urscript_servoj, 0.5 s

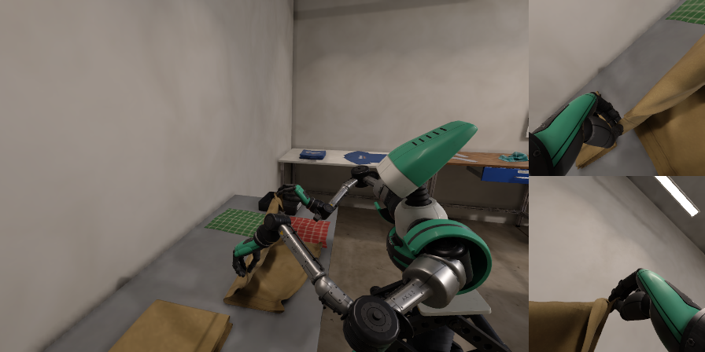R joints 117 72 -123 132 -44 -77 117, 579 -237 251, 98 -8 -18, 18 -1 98, 0, tips 12 49 121, 23 51 124, 3 57 126, -12 50 122, -27 51 109. L joints 85 46 -57 99 57 -82 36, 621 178 142, 1 0 -100, -99 15 0, 0, tips 15 -44 122, 19 -59 125, 3 -57 125, -13 -52 122, -28 -54 109. Torso joints 164. Base. Camera 412 884 681, 20 -94 -29, -98 -20 -1
servoj([2.0483, 1.2634, -2.1398, 2.3125, -0.7631, -1.3410, 2.0365]) # right
rq_move(255) # right
set_thumb([0.012, 0.049, 0.121]) # right
set_index([0.023, 0.051, 0.124]) # right
set_middle([0.003, 0.057, 0.126]) # right
set_ring([-0.012, 0.050, 0.122]) # right
set_little([-0.027, 0.051, 0.109]) # right
servoj([1.4899, 0.8058, -0.9867, 1.7339, 1.0026, -1.4305, 0.6352]) # left
rq_move(255) # left
set_thumb([0.015, -0.044, 0.122]) # left
set_index([0.019, -0.059, 0.125]) # left
set_middle([0.003, -0.057, 0.125]) # left
set_ring([-0.013, -0.052, 0.122]) # left
set_little([-0.028, -0.054, 0.109]) # left
set_torso([0.164])
set_base([0.000, 0.000, 0.0000])

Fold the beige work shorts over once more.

servoj([2.0386, 1.2270, -2.1210, 2.2587, -0.7488, -1.3285, 2.0548]) # right
set_thumb([0.019, 0.072, 0.108]) # right
set_index([0.020, 0.038, 0.117]) # right
set_middle([0.005, 0.046, 0.120]) # right
servoj([1.5043, 0.7665, -0.9915, 1.6614, 0.9945, -1.4180, 0.6024]) # left
set_thumb([0.019, -0.068, 0.109]) # left
set_index([0.020, -0.041, 0.118]) # left
set_middle([0.004, -0.047, 0.121]) # left
set_base([-0.013, 0.000, 0.0000])
